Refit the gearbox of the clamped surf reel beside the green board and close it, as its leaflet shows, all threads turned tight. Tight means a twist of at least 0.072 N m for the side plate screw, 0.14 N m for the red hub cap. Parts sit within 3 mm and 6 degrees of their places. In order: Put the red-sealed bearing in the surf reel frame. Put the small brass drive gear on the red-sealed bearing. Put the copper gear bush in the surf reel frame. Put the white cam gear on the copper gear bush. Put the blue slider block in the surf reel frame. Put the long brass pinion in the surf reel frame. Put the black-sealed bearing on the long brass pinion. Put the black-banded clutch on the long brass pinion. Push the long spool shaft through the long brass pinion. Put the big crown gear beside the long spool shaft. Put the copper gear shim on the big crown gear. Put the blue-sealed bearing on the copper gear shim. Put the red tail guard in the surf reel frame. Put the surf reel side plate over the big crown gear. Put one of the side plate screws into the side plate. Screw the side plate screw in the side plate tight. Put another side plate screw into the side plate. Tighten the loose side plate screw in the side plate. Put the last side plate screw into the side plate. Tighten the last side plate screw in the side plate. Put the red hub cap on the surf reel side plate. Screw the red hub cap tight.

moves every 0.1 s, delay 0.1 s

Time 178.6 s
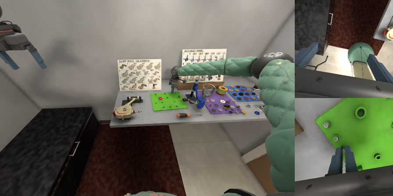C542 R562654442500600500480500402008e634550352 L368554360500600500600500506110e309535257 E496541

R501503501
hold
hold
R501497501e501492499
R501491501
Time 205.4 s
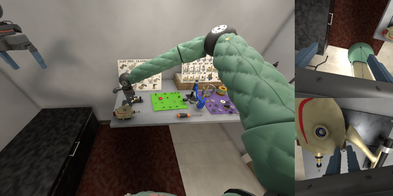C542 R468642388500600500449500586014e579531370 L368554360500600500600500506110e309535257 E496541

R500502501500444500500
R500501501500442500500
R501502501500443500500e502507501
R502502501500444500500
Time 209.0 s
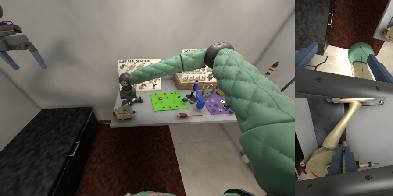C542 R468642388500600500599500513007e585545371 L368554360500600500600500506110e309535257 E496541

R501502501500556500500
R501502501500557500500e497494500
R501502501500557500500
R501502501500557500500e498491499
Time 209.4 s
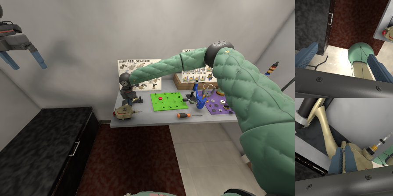C542 R468642388500600500578500437007e585543371 L368555360500600500600500506110e309535257 E496541

R501502501500557500500
R501502501500557500500
R501502501500557500500e496492500
R501502501500556500500
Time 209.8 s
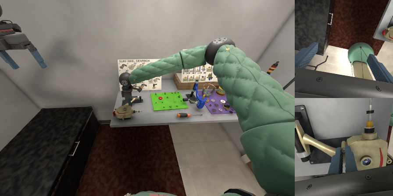C542 R468641388500600500506500400007e584541371 L368554360500600500600500506110e309535257 E496541

R501502501500556500500
R501502501500557500500e496491499
R501502501500557500500
R501502501500557500500
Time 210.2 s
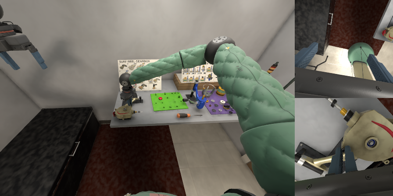C542 R468642388500600500432500426007e583539371 L368555360500600500600500506110e309535257 E496541

R501502501500557500500
R501502501500557500500e494488499
R501502501500557500500
R501502501499556500500
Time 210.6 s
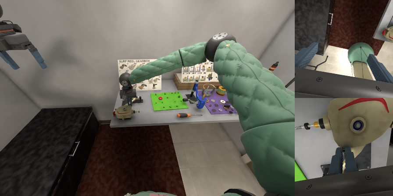C542 R468642388499600500400499498007e582536370 L368554360500600500600500506110e309535257 E496541

R501502501499556500500
R501502501499556500500e492489499
R501502501500556499500
R501502501500556499500
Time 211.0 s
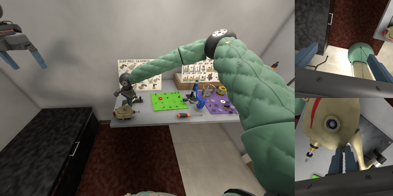C542 R468642388499600500430500571007e580533370 L368554360500600500600500506110e309535257 E496541

R501502501500536500510
R501502501500494500507
R501502501500459500500e501505501
R501502501500444500500
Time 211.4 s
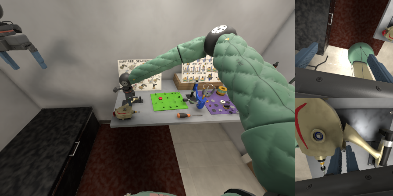C542 R469642388500600500467500594016e579530370 L368555360500600500600500506110e310535257 E496541

R501501501500442500500
R501502501500444500500e501507501
R500502501500443500500
R501502501500443500500
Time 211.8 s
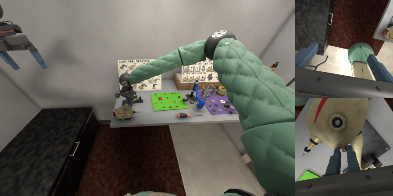C542 R468642388500600500409500542014e581534370 L368555360500600500600500506110e309535257 E496541

R501502501500442500500e504504500
R501501501500442500500
R500501501500443500500
R501502501500443500500
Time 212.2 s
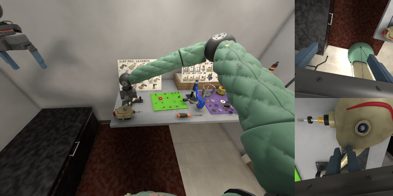C542 R468642388500600500407500462014e582537370 L368554360500600500600500506110e309535257 E496541

R501502501500443500500e502503500
R501501501500444500500
R500501501500443500500
R501502501499443500500e500505501
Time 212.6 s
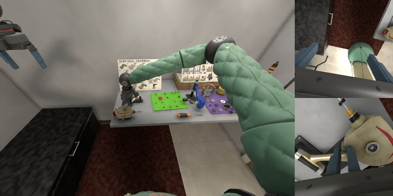C542 R468641388500600500464500407014e583539371 L368554360500600500600500506110e309535257 E496541

R501502501499443500500
R501502501500443500500
R501503501500443500500e501502500
R501501501500444500500
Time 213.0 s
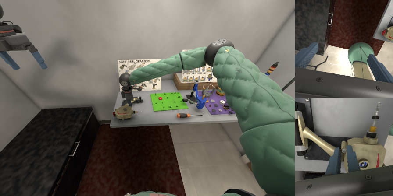C542 R468642388500600500543500410014e584543371 L368555360500600500600500506110e309535257 E496541

R501501501500444500500
R501501501500443500500e501502500
R501502501500444500500
R500502501500444500500
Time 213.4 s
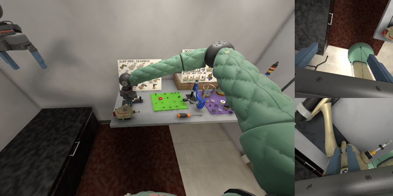C542 R468642388500600500595500469014e585544371 L368554360500600500600500506110e309535257 E496541

R501502501499443500500e501501500
R501502501499449500500
R501501501500469500500
R500502501500489500500
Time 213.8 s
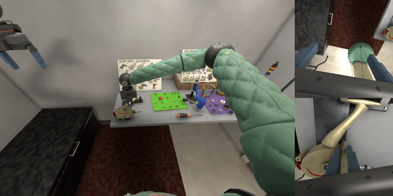C542 R468642388500600500589500545014e586545371 L368554360500600500600500506110e309535257 E496541

hold
hold
R501502501500500500486
hold
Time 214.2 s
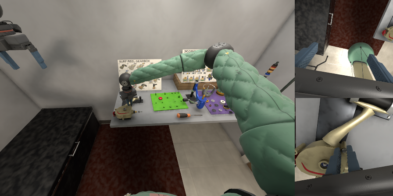C542 R468642388500600500585500553014e585546371 L368554360500600500600500506110e309535257 E496541

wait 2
R501501501
hold
R501501501500507500500
R501502501500527500500
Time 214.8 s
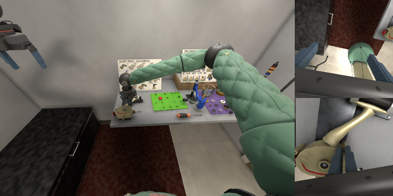C542 R468642388500600500585500553007e585546371 L368554360500600500600500506110e309535257 E496541

R501502501500546500500e497494500
R501502501500556500500
R501502501500556500500
R501502501500557500500e497495500
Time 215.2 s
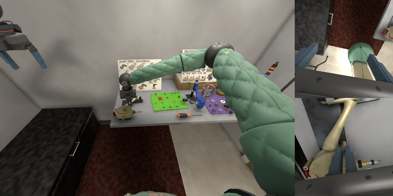C542 R468642388500600500600500501007e585545371 L368554360500600500600500506110e309535257 E496541

R501502501500556500500
R501502501500557500500e496493500
R501502501500556500500
R501502501500557500500e498491499
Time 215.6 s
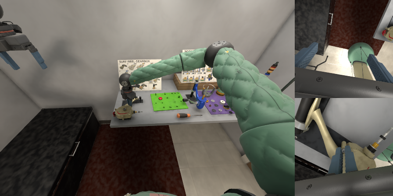C542 R468642388500600500570500429007e584544371 L368555360500600500600500506110e309535257 E496541

R501502501500557500500
R501502501500557500500
R501502501500558500500e497494500
R501502501500557500500
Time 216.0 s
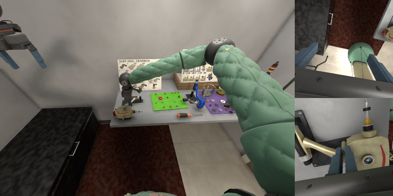C542 R468641388500600500496500400007e584541371 L368554360500600500600500506110e309535257 E496541

R501503501500556500500e494492500
R501503501500557500500
R501503501500557500500
R501503501500557500500e496490499
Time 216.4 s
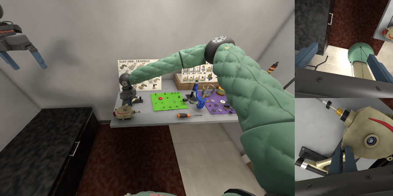C542 R468642388500600500425500434007e583539371 L368555360500600500600500506110e309535257 E496541

R501503501500557500500
R501503501500557500500
R501503501500557500500e495491499
R501503501500558500500
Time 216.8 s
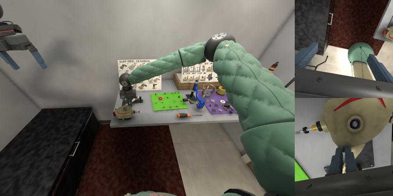C542 R468642388500600500400500508008e582536371 L368554360500600500600500506110e309535257 E496541

R501503501500557500500
R501503501500557500500e493489499
R501503500499553500510
R500502500499535500506
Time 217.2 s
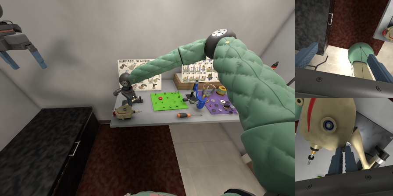C542 R468642388500600500438500578008e580533370 L368554360500600500600500506110e309535257 E496541

hold
R500500501
hold
R501501501
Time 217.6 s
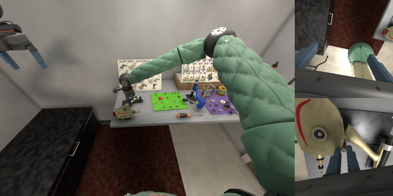C542 R468642388500600500465500594014e579532370 L368554360500600500600500506110e309535257 E496541

hold
hold
R501494501
R503488502500497500500
R510488506500489500500
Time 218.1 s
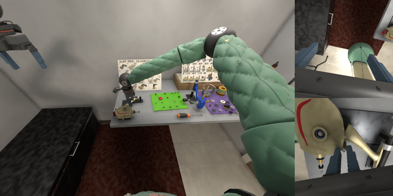C542 R468641388500600500465500594014e579531370 L368554360500600500600500506110e309535257 E496541

R520494512500481500500
R533499519500477501500e528499495
R543503524500474501505
R548505527500472500500
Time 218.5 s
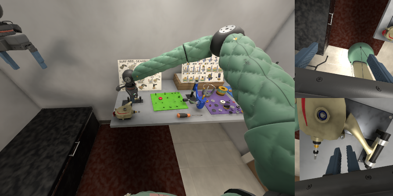C542 R476637392500600500444500583014e587530368 L368554360500600500600500506110e310535257 E496541

R549507527500470500500
R549506528500468500500
R550506528500468500500
R549507527500468500500e533506489
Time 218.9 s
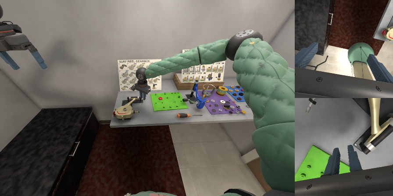C542 R496639402500600500415500552019e604534364 L368555360500600500600500506110e309535257 E496541

R549507527500468500500e532504488
R549506528500468500500e532505487
R549506528500468500500e530506487
R550507528501468500500
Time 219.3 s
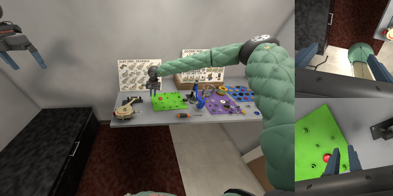C542 R516641413499600499400500509019e618537360 L368555360500600500600500506110e309535257 E496541

R550506528501468500500
R551507528500467500500
R551507528500467499500
R550507528500467500500e520506489
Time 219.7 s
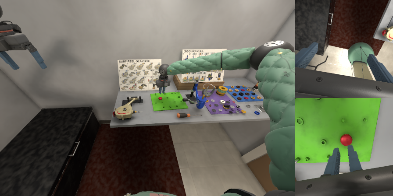C542 R536642424499600500407499464019e629541354 L368554360500600500600500506110e309535257 E496541

R548506528500468500500
R549506528500470500500
R548508527501471500500
R542509523501473500500
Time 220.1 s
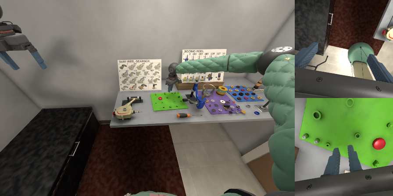C542 R556645435500600499432499427019e636546350 L368555360500600500600500506110e309535257 E496541

R533511518500476500500
R518513511500484500500
R507515505500491500500
R501510502
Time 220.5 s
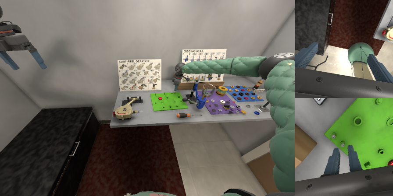C542 R570648442500600500459499409019e639550348 L368554360500600500600500506110e309535257 E496541

hold
hold
R501503500
hold
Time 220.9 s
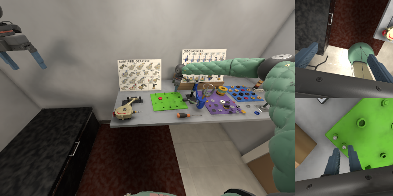C542 R570650443500600500462500407019e639551349 L368555360500600500600500506110e309535257 E496541

R501503501500499500500
R500504501
R500508501e500498500
R500511501e499500501
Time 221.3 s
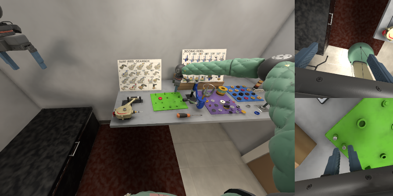C542 R570651442500600500463500407019e639552349 L368554360500600500600500506110e309535257 E496541

R501512501e500502500
R501511500e501501499
Re501498499
hold
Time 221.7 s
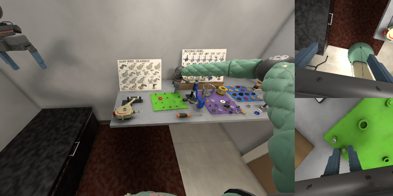C542 R570654442500600500463500407019e638552349 L368554360500600500600500506110e309535257 E496541

hold
R500502501500500500481
hold
hold
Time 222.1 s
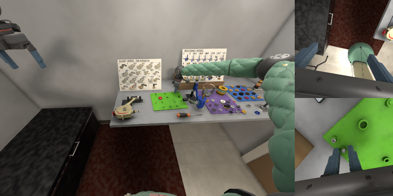C542 R570653442500600500463500407019e638551349 L368553360500600500600500506110e309535257 E496541

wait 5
R501503501
hold
hold
R501498501
R501492501
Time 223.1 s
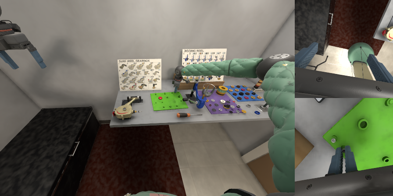C542 R570653442500600500463500407007e638551349 L368554360500600500600500506110e309535257 E496541

R501483501500498500500
R499476500500494500500
R492469497500481500500
R482469491499469500500
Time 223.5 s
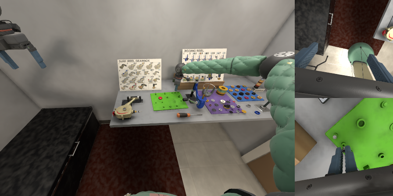C542 R570646442500600500467500406007e639548348 L368554360500600500600500506110e309535257 E496541

R468477484499464500500
R457487479500464500500e493489504
R451495475500464500500e489492507
R449499474500465500500e487493508
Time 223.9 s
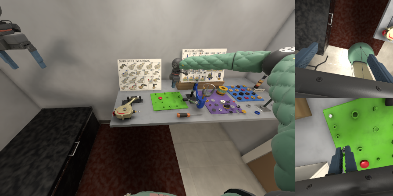C542 R558636436500600500513500401007e638544349 L368554360500600500600500506110e309535257 E496541

R451502475499467500500e485497509
R450501475499466501500e483497510
R449501474499465501500e479497512
R449501474500465500500
